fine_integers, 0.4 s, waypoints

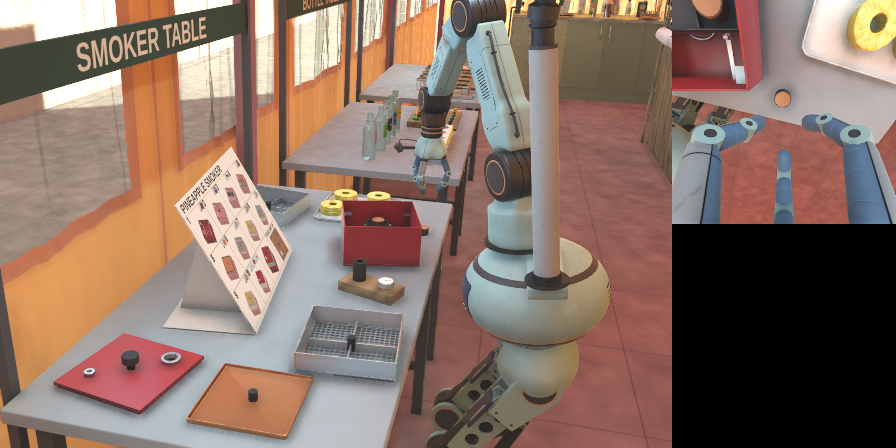R 203 -349 146, 0 -1 -100, -27 -96 1, 48, tips 0 -32 147, 28 16 146, -28 16 147. Base. Camera 46 1593 785, 20 -91 -37, -97 -22 2
20296,-34932,14602,31048,-4277,56,4770,0,-3185,14660,2768,1572,14648,-2765,1584,14666,0,0,0

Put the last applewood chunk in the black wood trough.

20961,-34628,2415,31262,-1554,55,4790,0,-3253,14679,2782,1571,14643,-2817,1576,14665,-2,-1,0
